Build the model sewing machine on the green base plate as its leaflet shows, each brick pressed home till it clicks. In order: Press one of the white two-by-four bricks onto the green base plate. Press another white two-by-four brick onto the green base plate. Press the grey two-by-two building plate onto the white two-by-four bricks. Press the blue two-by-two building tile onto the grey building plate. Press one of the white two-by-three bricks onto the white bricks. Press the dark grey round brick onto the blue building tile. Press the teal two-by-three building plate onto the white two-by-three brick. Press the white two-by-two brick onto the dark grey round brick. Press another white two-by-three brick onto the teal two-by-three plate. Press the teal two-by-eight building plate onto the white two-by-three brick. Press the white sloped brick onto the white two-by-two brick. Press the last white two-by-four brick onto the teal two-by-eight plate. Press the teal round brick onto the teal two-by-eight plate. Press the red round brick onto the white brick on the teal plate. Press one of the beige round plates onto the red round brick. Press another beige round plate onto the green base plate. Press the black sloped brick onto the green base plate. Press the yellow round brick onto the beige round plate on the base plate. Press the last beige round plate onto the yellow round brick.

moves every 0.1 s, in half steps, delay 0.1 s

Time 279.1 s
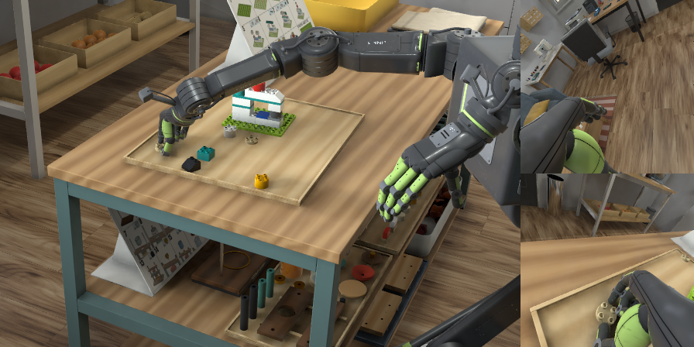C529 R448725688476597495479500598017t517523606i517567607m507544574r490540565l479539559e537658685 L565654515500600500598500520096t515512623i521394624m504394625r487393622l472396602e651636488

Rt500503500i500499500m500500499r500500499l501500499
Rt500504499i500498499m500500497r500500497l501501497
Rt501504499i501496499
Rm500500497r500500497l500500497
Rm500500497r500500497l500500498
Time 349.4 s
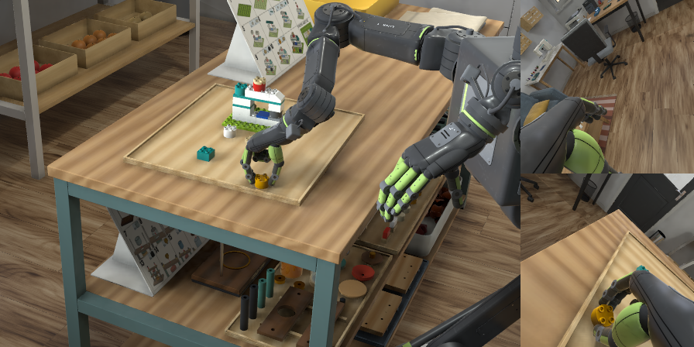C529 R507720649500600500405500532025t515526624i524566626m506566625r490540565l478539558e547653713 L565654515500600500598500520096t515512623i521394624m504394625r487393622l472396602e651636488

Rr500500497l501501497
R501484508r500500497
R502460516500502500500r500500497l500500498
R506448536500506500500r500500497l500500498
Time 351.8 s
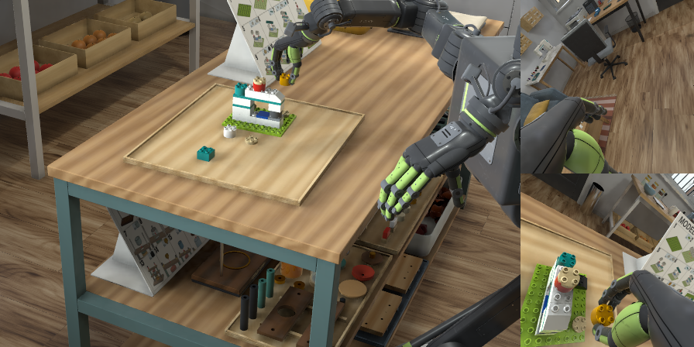C529 R522698739501600499432501574024t516526624i524565625m507565625r490542556l478542551e609656751 L565654516500600500598500520096t515512623i521394624m504394625r487393622l472396602e651637488

R499566498
R499540498
R501516497
hold
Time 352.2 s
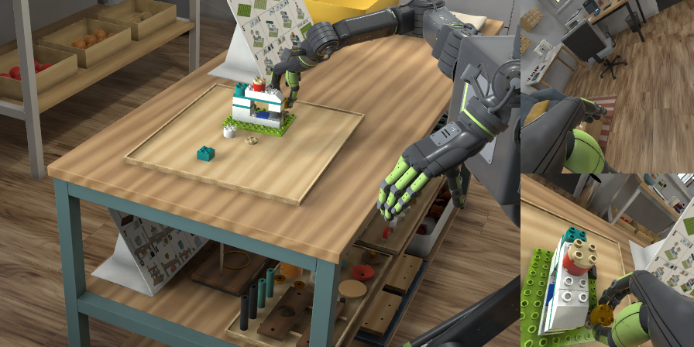C529 R522713739501600500435501576024t516526624i524565625m507565625r490542556l478542551e608656751 L565654516500600500598500520096t515512623i521394624m504394625r487393622l472396602e651637488

hold
hold
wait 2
R497498497
hold
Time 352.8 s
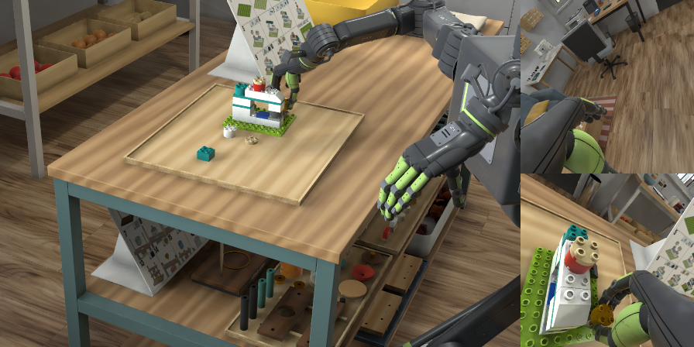C529 R522713739501600500435501576024t516526624i524565625m507565625r490542556l478542551e608656751 L565654516500600500598500520096t515512623i521394624m504394625r487393622l472396602e651637488

R497500499
hold
hold
R500502500
R502506499498500501500
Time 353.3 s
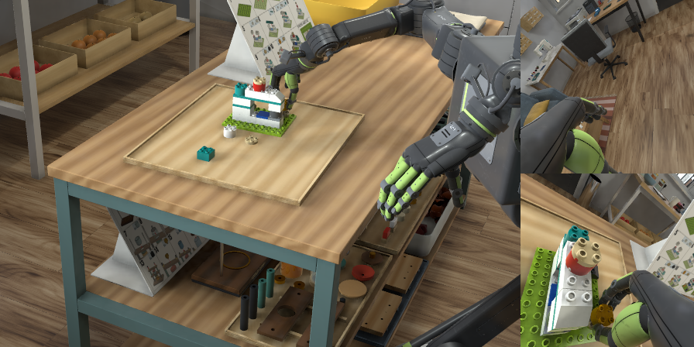C529 R522714739501600500435501576024t516526624i524565625m507565625r490542556l478542551e607656751 L565654516500600500598500520096t515512623i521394624m504394625r487393622l472396602e651637488

R502508499
R499506498
R499504498
hold
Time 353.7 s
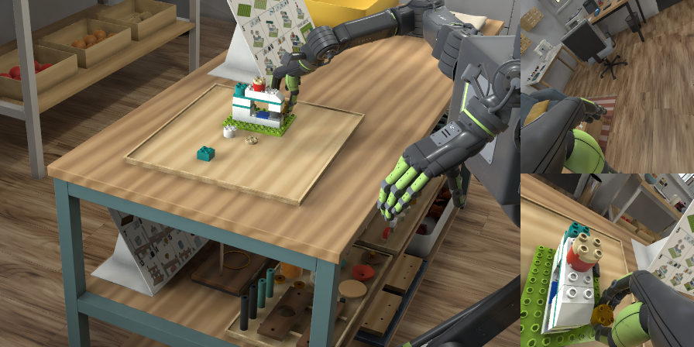C529 R522715739500600499435501576024t516526624i524565625m507565625r490542556l478542551e608656751 L565654516500600500598500520096t515512623i521394624m504394625r487393622l472396602e651637488

hold
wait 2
R498500501
R498504501
R499506498
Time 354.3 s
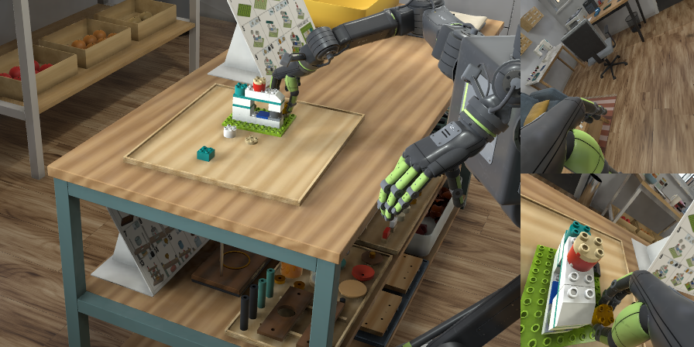C529 R522716739500600499435501576024t516526624i524565625m507565625r490542556l478542551e608656751 L565654516500600500598500520096t515512623i521394624m504394625r487393622l472396602e651637488

R499510498t501518495r500501500
R500514500500498500500
R500520500
R500524500
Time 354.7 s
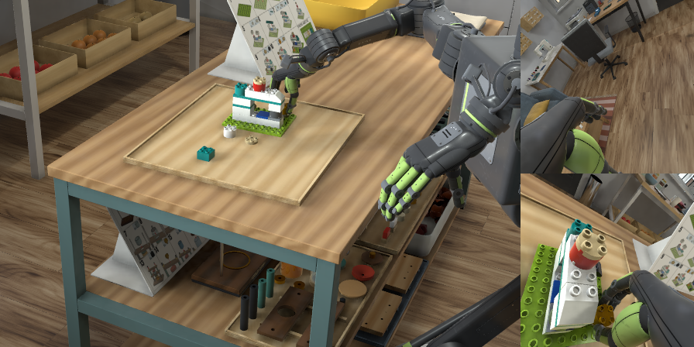C529 R522717739499600499435500576024t516526624i524565625m507565625r490543556l478542551e607656751 L565654515500600500598500520096t515512623i521394624m504394625r487393622l472396602e651637488

R500522500
R502516499
R502504499
R500496500
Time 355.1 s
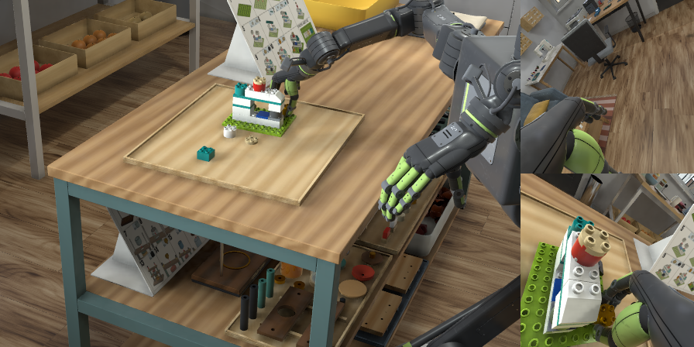C529 R522718739500600499435500576024t516526624i525565625m507565625r490543556l478542551e607656751 L565654515500600500598500520096t515512623i521394624m504394625r487393622l472396602e651637488

R500496500
hold
hold
R499494498t501514496i498493498m499494498
R499490498t500505499i499498499m500498499
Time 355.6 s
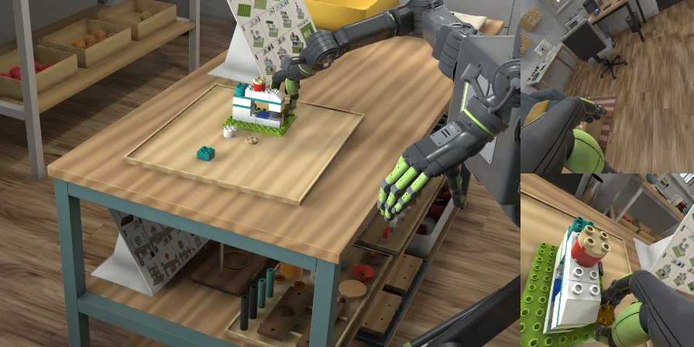C529 R522718739500600499435501576025t516526624i524565625m506565625r490543556l478542551e607656751 L565654516500600500598500520096t515512623i521394624m504394625r487393622l472396602e651636488

R500478500t500499500i500501500m500501500
R500464500t500497500i501503500m501503500
R500460500t500495500i500505500m500505500
R498466501t500493500i500509500m500508500r500498503l500499504
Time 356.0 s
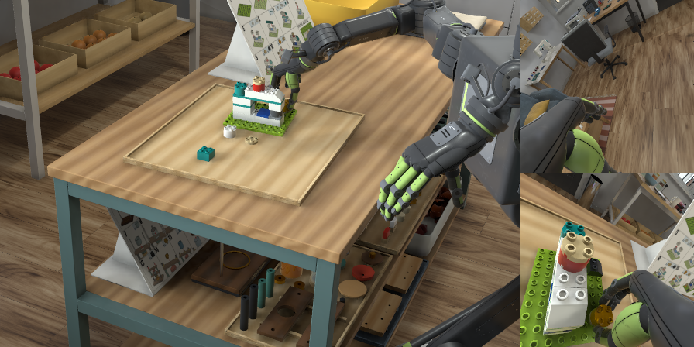C529 R522712739500600499435501576029t515523625i525568625m507568625r490543556l478542551e608656751 L565654516500600500598500520096t515512623i521394624m504394625r487393622l472396602e651636488

R499480498t500496500i499507500r500497504l500499503
Ri499504500r500499505l501498506
Rr500500503l501500503
Rr500500502l500500503
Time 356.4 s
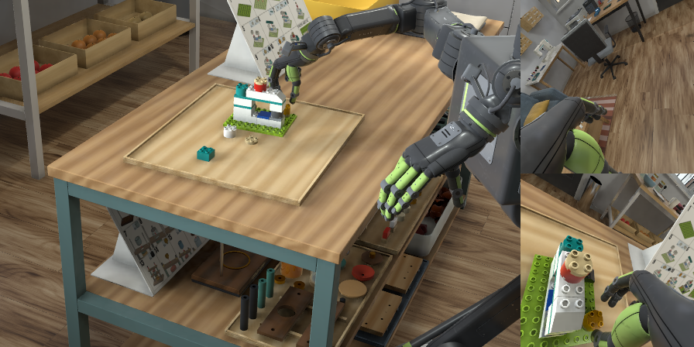C529 R522709739500600499435501576042t515518625i524575625m507575625r490541561l478540556e609656751 L565654516500600500598500520096t515512623i521394624m504394625r487393622l472396602e651636488

Rr500500502l500500502
Rr500500502
Ri500501501m500499500
Rt500493501i499509502m499491497
Rt499482501i495517501m498476479r500500501
Rt500475500i495524499m499470459r500500502l501500501
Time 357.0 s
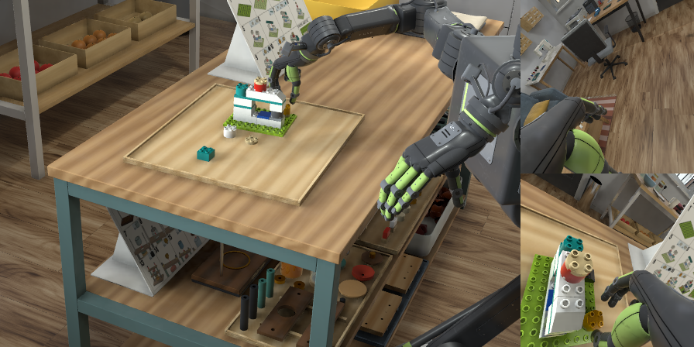C529 R522709739500600499434501576045t515515625i523581627m506569623r490541564l478540558e609656751 L565654516500600500598500520096t515512623i521394624m504394625r487393622l472396602e651637488

Rt500477498i494521497m501479459
Rt500486497i495513497m501493475
Ri497505498m501498491r500499501l500499501
Rm500500495
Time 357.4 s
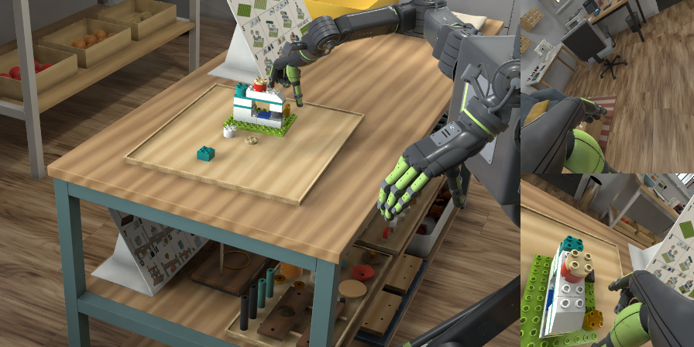C529 R522709739500600499434501576069t515490624i516604624m506543580r490541565l479540559e609656751 L565654516500600500598500520096t515512623i521394624m504394625r487393622l472396602e651637488

Rt500499500m500501496
hold
hold
hold
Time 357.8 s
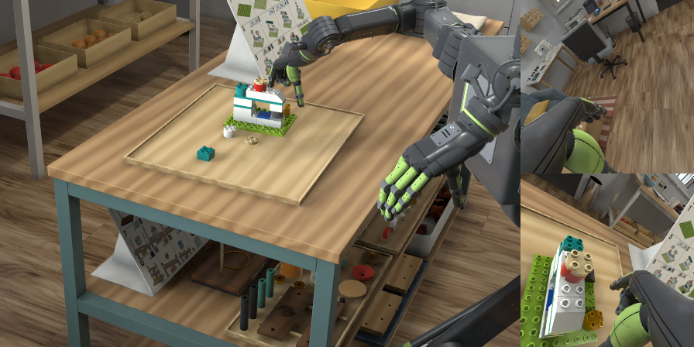C529 R522709739500600499434501576072t515488623i515606624m506544575r490540566l478539560e609656751 L565654516500600500598500520096t515512623i521394624m504394625r487393622l472396602e651637488

hold
R498472501t500511501i500484501
R497442497500502500500i500483500e497506499
R489430477501504502500t500513500i500485496
R476428456499506503500t500510496i501486483
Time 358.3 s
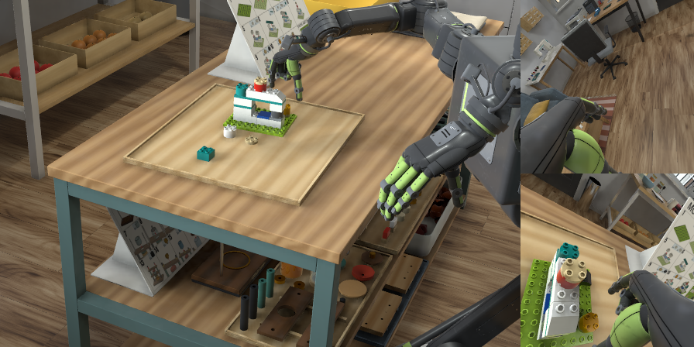C529 R522703739500600499435501576056t515496624i515592625m506544575r490540566l478539560e608656751 L565654516500600500598500520096t515512623i521394624m504394625r487393622l472396602e651636488

R464448437497508503500t500512489i501489484
R455470423497510503500t501512484i501491489
R453484418497510503500t501510486i500498497
R452492416497512503500t499503497i500498499
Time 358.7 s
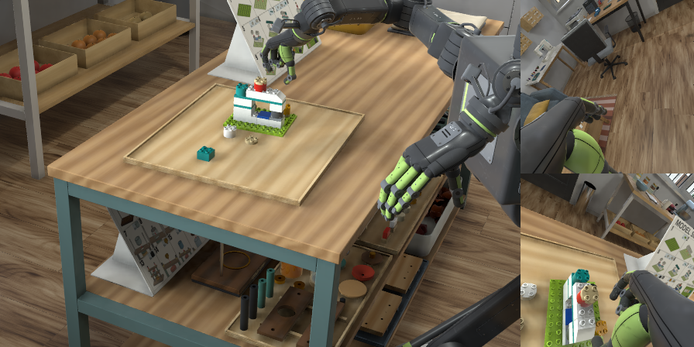C529 R514691726497600497439500580034t516512614i516577608m506544575r490540566l478539560e595652749 L565654516500600500598500520096t515512623i521394624m504394625r487393622l472396602e651636488

R452502416498512505500t499506500i501493498m500500497r500501498l500501498
R456518421496510506500t500502499i500499500m500500499r500501500l501500500
R468550440496510506500t500504497i500496499m500500499r500500499l501500499e442492467
R481576462498510505500t501499497i500503501m500500501r500500501l500500501
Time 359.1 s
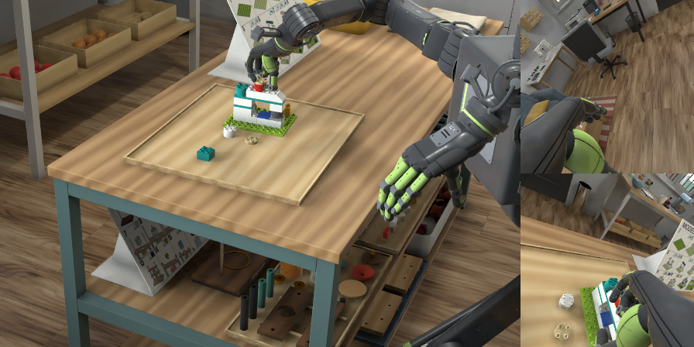C529 R503694706493600495447500585024t516519608i517572607m506544573r490541565l479539559e573647739 L565654515500600500598500520096t515512623i521394624m504394625r487393622l472396602e651637488

R492586484497508503500t500500499i500501500
R499586496497506503500i499503501m500500501r500500501
R503570501
R503550501499502503500
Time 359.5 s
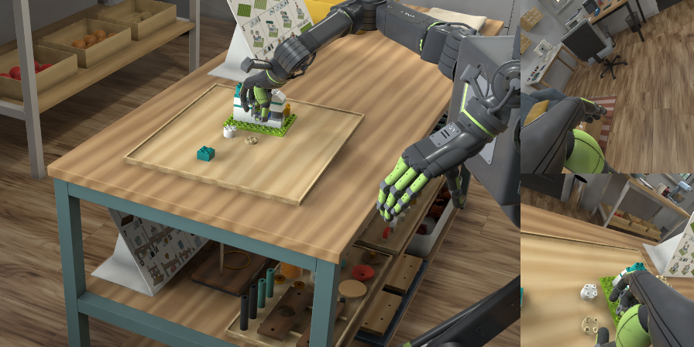C529 R501713702490599495453500588025t516519607i516574608m506544574r490540566l478539560e569651737 L565654515500600500598500520096t515512623i521394624m504394625r487393622l472396602e651636488

R503526501i500501500
hold
hold
R500498500
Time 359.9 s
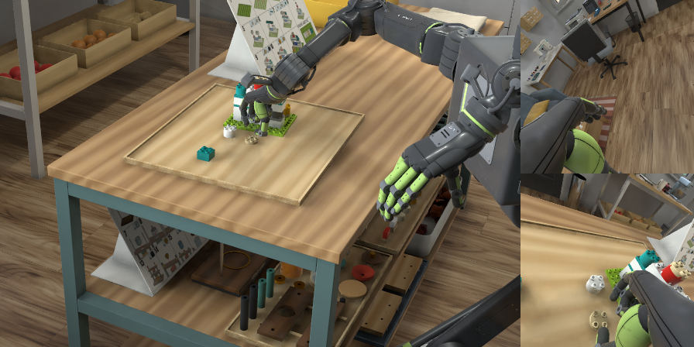C529 R501718702489599494453500588025t516519607i516575608m506544574r490540566l478539560e569652737 L565654515500600500598500520096t515512623i521394624m504394625r487393622l472396602e651636488

hold
R502504499
R504512499500498500500
R504522499
R502528499
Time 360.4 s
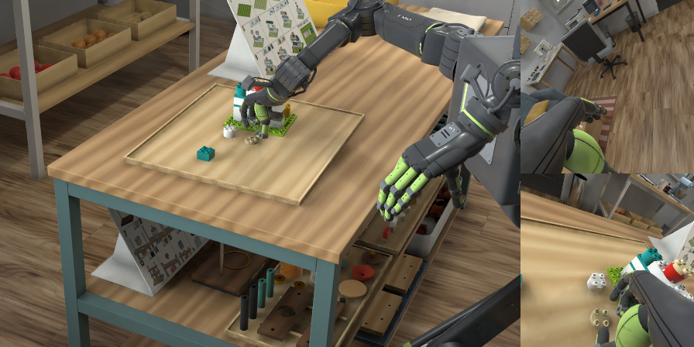C529 R501720702489599494452500588026t516519607i516575608m506544574r490540566l478539560e569652737 L565654515500600500598500520096t515512623i521394624m504394625r487393622l472396602e651636488

R500526500
R500520500
R500510500
hold
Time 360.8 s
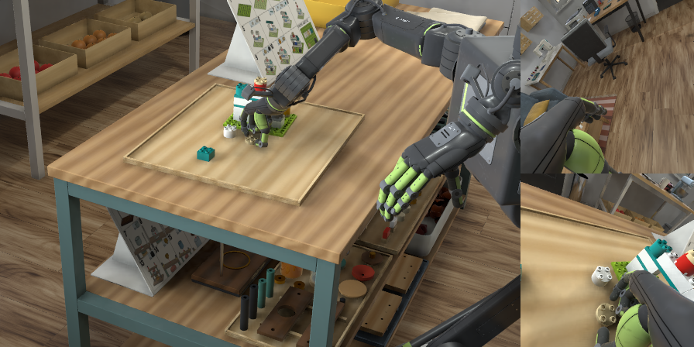C529 R501725702489599494452500588026t516519607i516575608m506544574r490540566l478539560e568654736 L565654515500600500598500520096t515512623i521394624m504394625r487393622l472396602e651637488

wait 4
R503498501
hold
hold
hold
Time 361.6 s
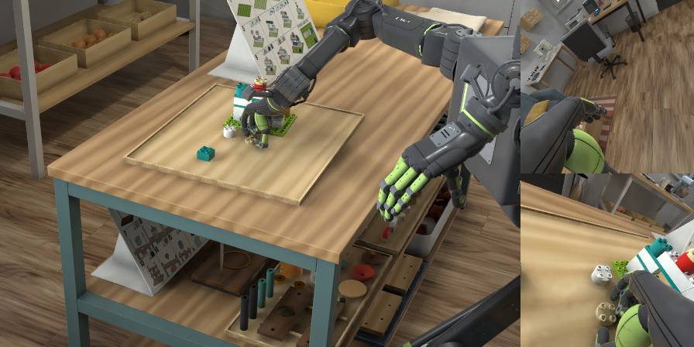C529 R502725702489599494452500588026t516519607i516575608m506544574r490540566l478539560e568654736 L565654515500600500598500520096t515512623i521394624m504394625r487393622l472396602e651636488

Rt502510500i501489500
Rt500502499i500497499m500500499r500500499l501500499
Rt501503500i501496500m500500501r500499500l501500500
Rt500501500i500499500
Rt500499499i501495499m500500499r500500499l500500499
Rt500503500i500495500m500500499r500501500l500499500
